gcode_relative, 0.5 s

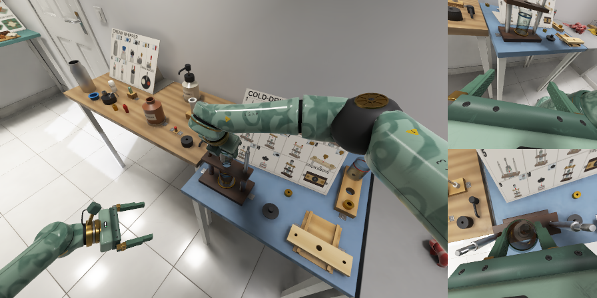R 534 8 196, 36 -21 -91, -50 -86 0, 51. L 349 266 56, 44 -79 -42, -86 -50 5, 110. Base. Head 2 48. Camera 123 3 660, 67 2 -74, 4 -100 0

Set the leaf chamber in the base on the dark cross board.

T1 G91 G1 X0.5 Y-0.7 Z-8.1 A0.0 B0.0 C0.0 S40.9
